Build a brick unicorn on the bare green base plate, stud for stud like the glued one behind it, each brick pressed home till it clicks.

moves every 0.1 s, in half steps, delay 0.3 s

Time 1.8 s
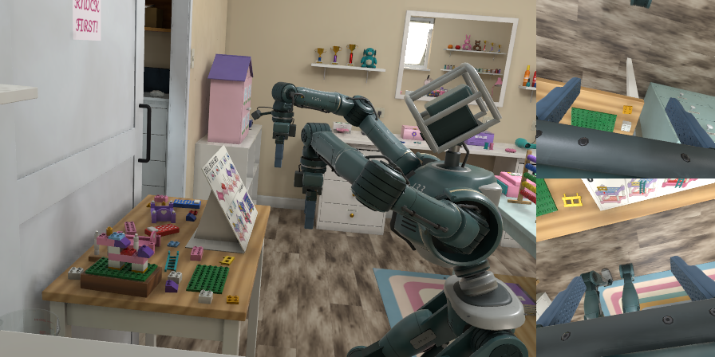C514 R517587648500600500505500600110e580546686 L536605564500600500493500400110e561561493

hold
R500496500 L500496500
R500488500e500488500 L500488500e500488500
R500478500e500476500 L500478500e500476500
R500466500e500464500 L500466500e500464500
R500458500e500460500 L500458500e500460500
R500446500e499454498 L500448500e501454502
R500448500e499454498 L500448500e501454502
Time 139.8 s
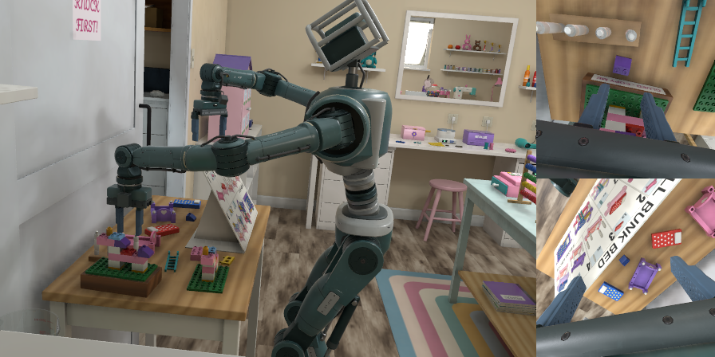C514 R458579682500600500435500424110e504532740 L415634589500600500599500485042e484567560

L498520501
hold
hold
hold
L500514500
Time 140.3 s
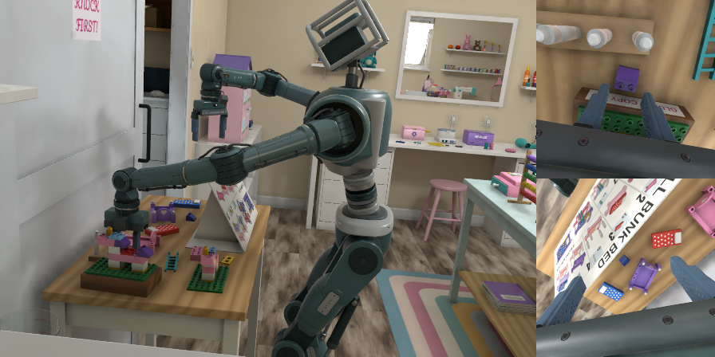C514 R458579682500600500435500424110e504532740 L414648589500600501599500484042e483574566

L500528500498498501500
L501538502
L501536502
L502532499
L500522500
L500512500
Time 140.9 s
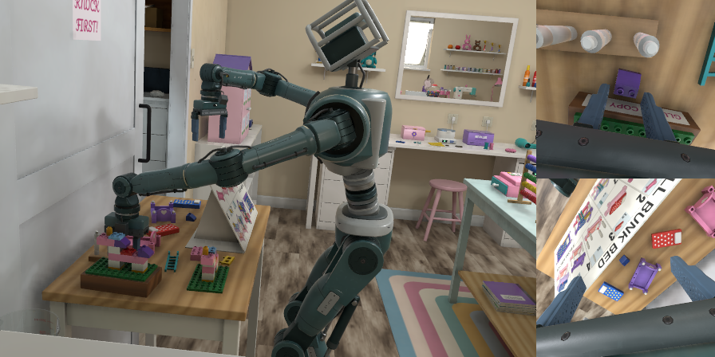C514 R458579682500600500435500424110e504532740 L413653590499600500599501485042e483576568

hold
hold
L500500500500500500460
L500500500500500500460
L500500500500500500461
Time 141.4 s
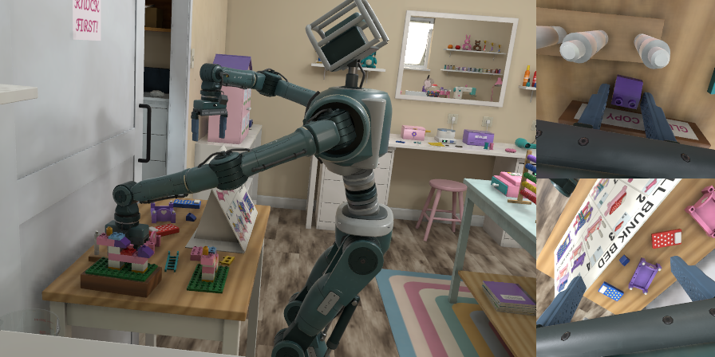C514 R458579682500600500435500424110e504532740 L414658590499600500599501485042e483578571

hold
hold
hold
L504480499
L511460501
L530438504500498500500
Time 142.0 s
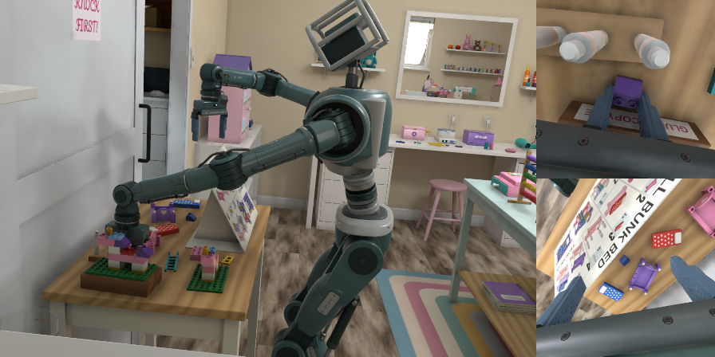C514 R458579682500600500435500424110e504532740 L414658590499600500599501485030e483578571

L555428510500496500500
L582424513500494500500
L602430518499492498500
L617446520499492498500
L624466523499492498500
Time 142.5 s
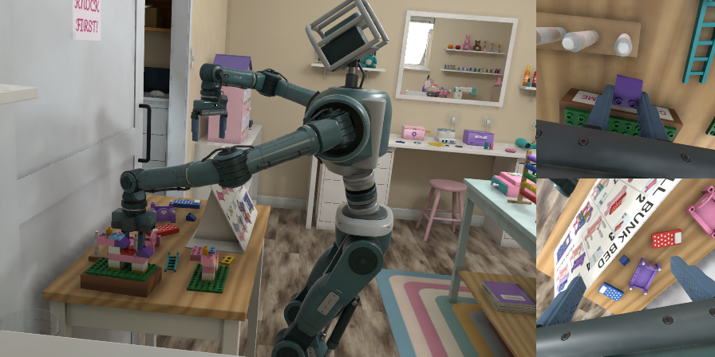C514 R457579682501600500435500424110e504532740 L420647590498600499599501486030e486573559

L630488523501492498500
L628500523501494498500
L615512521499494498500
L596522518
L565528511
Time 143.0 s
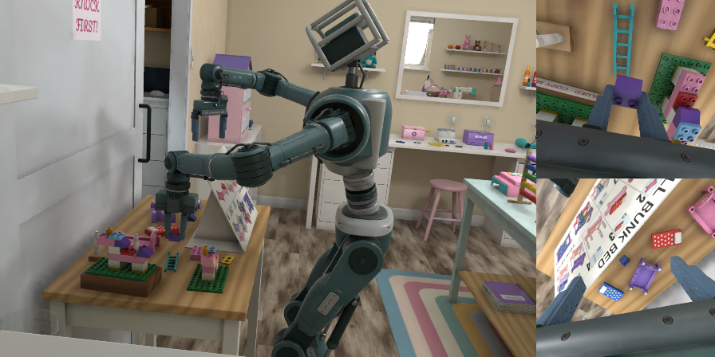C514 R458579682501600500435500424110e504532740 L450635595498600499600502493030e499567539

L539526506
L519516503502498499500
hold
L500502500500500500500
hold
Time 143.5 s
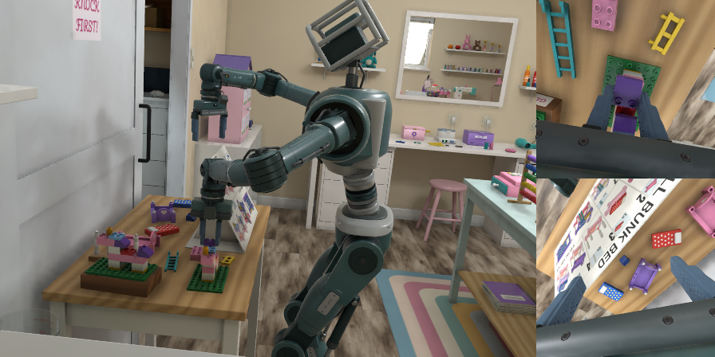C514 R458579682500600500435500424110e504532740 L471640599499600499600501495030e506568534

L500502500
L502510501
L507520502502500499500
L504520501
L502512499
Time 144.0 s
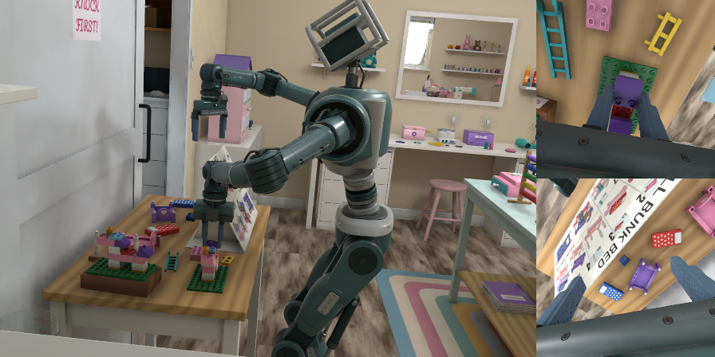C514 R458579682500600500435500424110e504532740 L472641599499600499600501496030e506568534

L500506500
L500506500
L500512500e496496501
L502518499
L502520499
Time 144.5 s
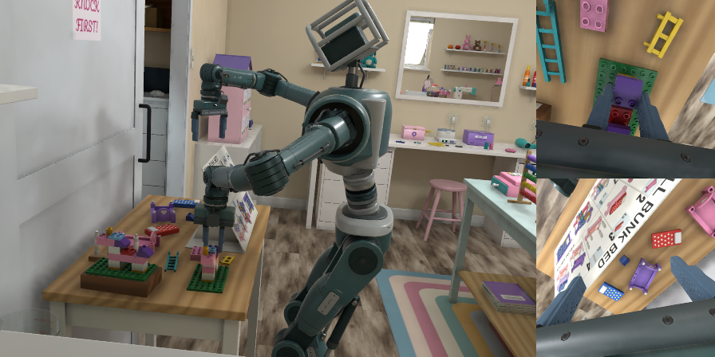C514 R458579682500600500435500424110e504532740 L473644599499600500600501496030e506569534

hold
hold
L500510500
L500502500
L500496500
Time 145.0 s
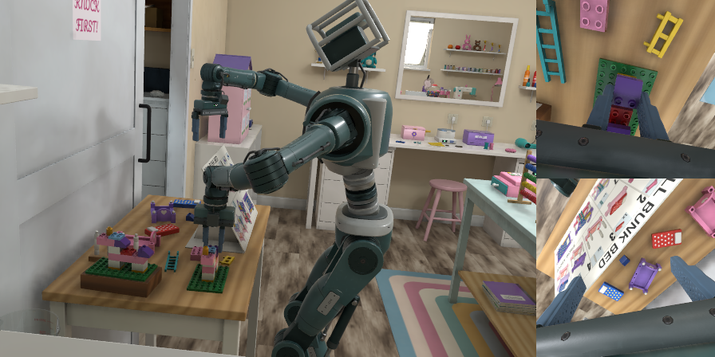C514 R458579682500600500435500424110e504532740 L473644599500600500600500496030e506569535

L500494500
L500494500
hold
hold
hold
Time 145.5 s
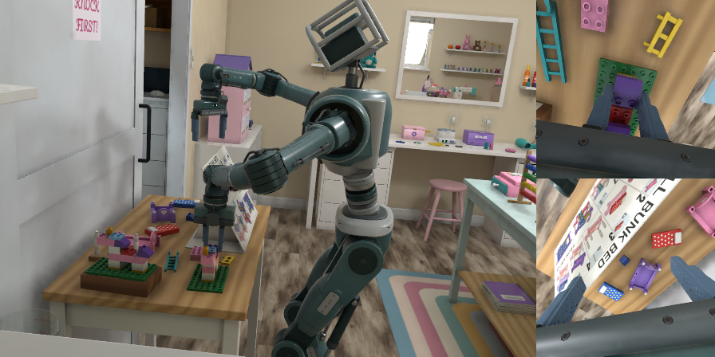C514 R458579682500600500435500424110e504533740 L473643600500600500600500496030e506568534

hold
L500500500498500501500
L500502500
L502504501
L502506499
L500508500
L500512500
L502514499
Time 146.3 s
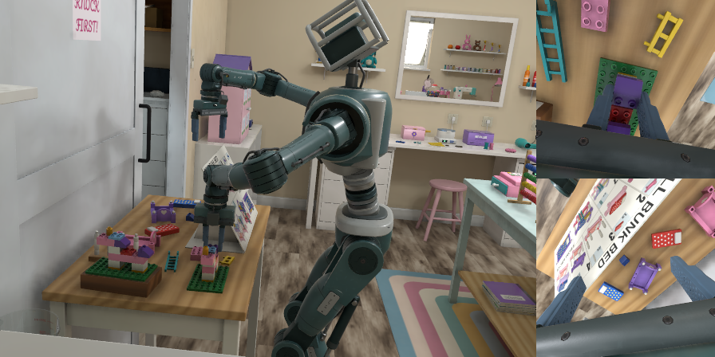C514 R458579682500600500435500424110e504532740 L473644600499600499600501496030e506568535

L502514499
hold
hold
L500504500
L500500500
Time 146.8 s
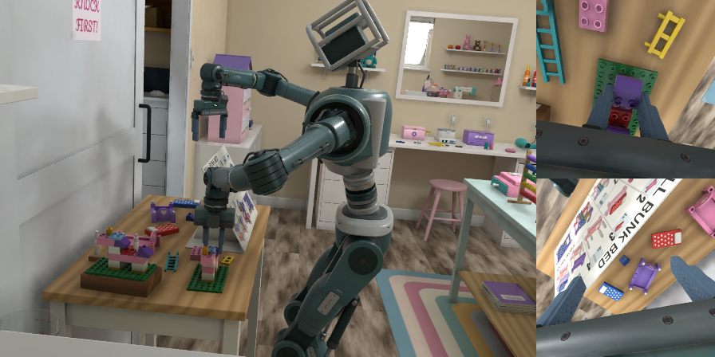C514 R458579682500600500435500424110e504532740 L473645600499600499600501496030e506569535

hold
hold
L500500500500500500514
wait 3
L500490500
L500472500
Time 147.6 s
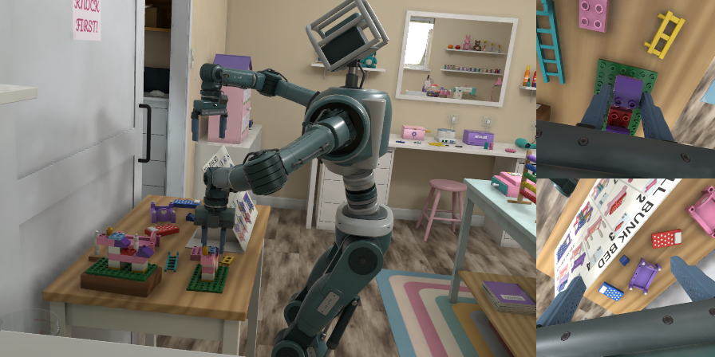C514 R458579682500600500435500424110e504532740 L473645600499600500600501496043e506569535

L498446501
L498424501
L502406501
L513392501
L531408500499500498540
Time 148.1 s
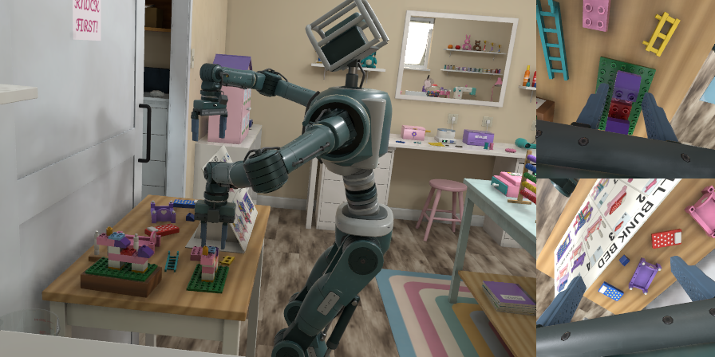C514 R458579682500600500435500424110e504532740 L473639599499600499600501496044e506567534

L555450498501500498540
L561492496501500498540
L546514496499500498540
L527518499499500498540
L511510501500500500534
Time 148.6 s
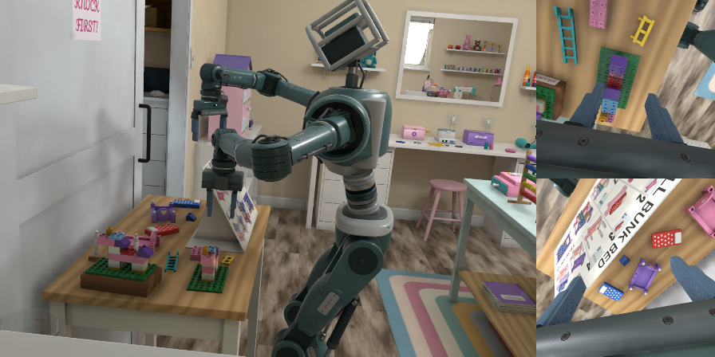C514 R458579682500600500435500424110e504532740 L479617599499600500600501496058e509560530

L502504499
hold
hold
hold
hold
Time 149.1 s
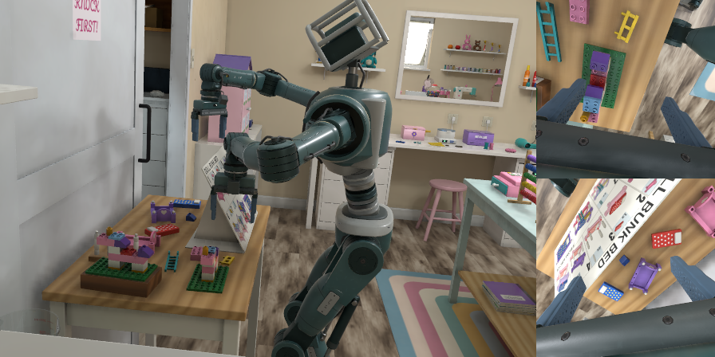C514 R458579682500600500435500424110e504532740 L486620599500600500600500496103e512560528

hold
hold
hold
hold
hold
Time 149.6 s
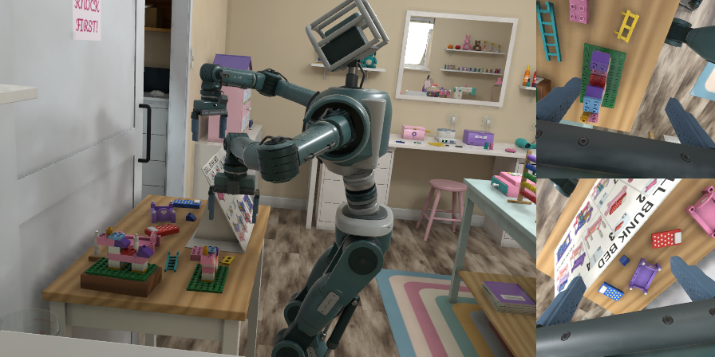C514 R458579682500600500435500424110e504532740 L486620599500600500600500496110e512560528

hold
hold
hold
hold
hold
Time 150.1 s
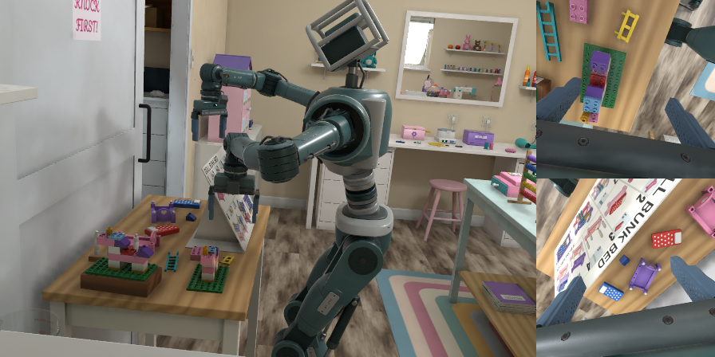C514 R458579682500600500435500424110e504532740 L486620599500600500600500496110e512560528

done
